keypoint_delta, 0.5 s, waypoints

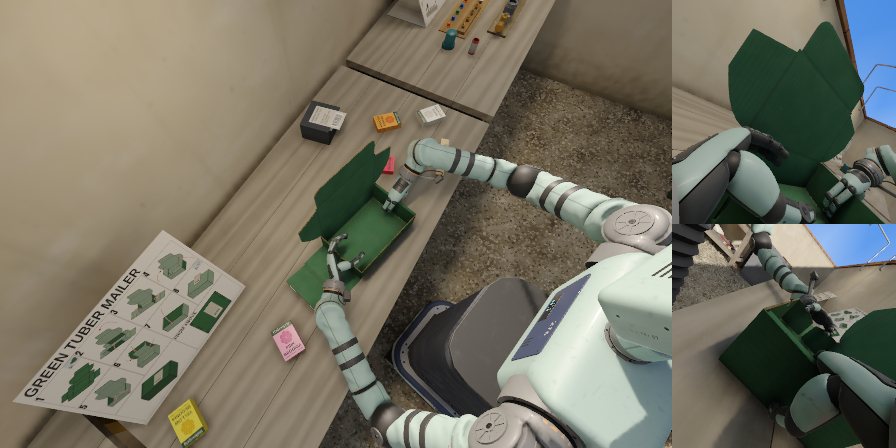R 143 918 456, -10 99 -10, -70 -14 -71, 8, tips 12 32 101, 14 52 104, 4 53 103. L 10 854 303, 73 9 67, 67 10 -74, 57, tips 13 -4 104, 18 -74 106, 4 -73 105. Base. Camera 937, -4 92 40, 100 4 0

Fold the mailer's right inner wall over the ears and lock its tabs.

R496519495504500503510503509t500501500i500499500m500500500 L499501500497499504503501497t500499500i500500500m500500500 B500500500
